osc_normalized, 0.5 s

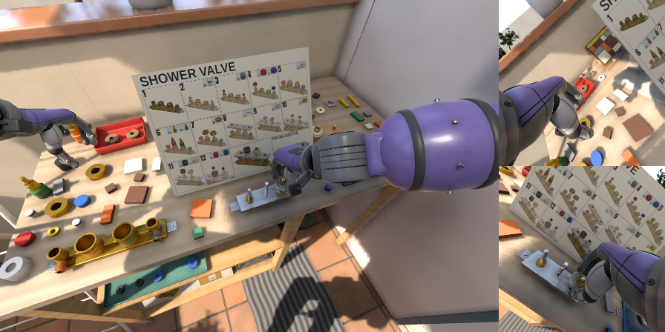R 467 -85 54, 0 0 -100, 91 42 0, 34, tips 16 21 124, 24 70 125, 7 71 125, -10 43 56. L 490 379 143, 0 0 -100, -100 -1 0, 52, tips 15 -13 124, 23 -80 125, 6 -80 126, -10 -40 66. Base. Head 0 52. Camera 173 0 488, 62 0 -78, 0 -100 0

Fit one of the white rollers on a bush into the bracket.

[-0.002, 0.003, -0.070, 0.000, 0.000, 0.000, 0.59, 0.000, 0.000, 0.000, 0.000, 0.000, 0.000, 0.000, 0.000, 0.000, 0.000, 0.000, 0.000, 0.000, 0.000, 0.000, 0.000, 0.000, 0.000, -0.09, 0.000, 0.000, 0.000, 0.000, 0.000, 0.000, 0.000, 0.000, 0.000, 0.000, 0.000, 0.000, 0.000, 0.000, 0.000, 0.000, 0.000]
